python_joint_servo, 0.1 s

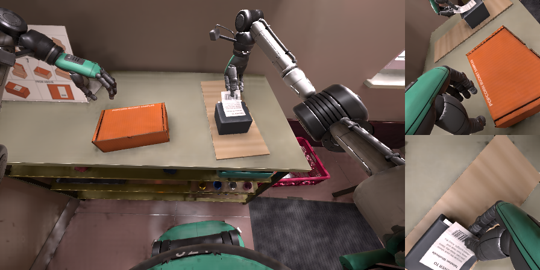R joints 80 20 -44 56 54 -111 18, 586 -186 114, -63 -2 -78, 77 9 -63, 0, tips 15 43 123, 20 52 126, 4 51 125, -13 47 122, -28 49 109. L joints 71 36 -26 61 81 -104 -70, 591 291 134, 0 1 -100, -11 99 1, 40, tips 15 -19 124, 21 -74 126, 4 -74 126, -13 -75 122, -27 -77 109. Torso joints 217. Base. Head -7 44. Camera 149 -10 438, 60 -9 -79, -12 -99 2
right.servo_j([1.392, 0.350, -0.761, 0.984, 0.943, -1.931, 0.318])
right.gripper.move(0.000)
right.move_thumb(0.015, 0.043, 0.123)
right.move_index(0.020, 0.052, 0.126)
right.move_middle(0.004, 0.051, 0.125)
right.move_ring(-0.013, 0.047, 0.122)
right.move_little(-0.028, 0.049, 0.109)
left.servo_j([1.234, 0.623, -0.449, 1.059, 1.411, -1.816, -1.217])
left.gripper.move(0.040)
left.move_thumb(0.015, -0.019, 0.124)
left.move_index(0.021, -0.074, 0.126)
left.move_middle(0.004, -0.074, 0.126)
left.move_ring(-0.013, -0.075, 0.122)
left.move_little(-0.027, -0.077, 0.109)
torso.move(0.217)
base.move(0.000, 0.000, 0.000)
head.move(-0.121, 0.760)

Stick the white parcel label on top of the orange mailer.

right.servo_j([1.373, 0.449, -0.766, 1.209, 0.983, -1.908, 0.408])
right.move_thumb(0.019, 0.074, 0.106)
right.move_index(0.019, 0.030, 0.115)
right.move_middle(0.005, 0.042, 0.120)
right.move_ring(-0.013, 0.046, 0.122)
left.servo_j([1.231, 0.624, -0.449, 1.060, 1.411, -1.815, -1.218])
left.move_thumb(0.015, -0.019, 0.125)
left.move_index(0.021, -0.075, 0.126)
left.move_middle(0.004, -0.075, 0.125)
left.move_ring(-0.013, -0.074, 0.122)
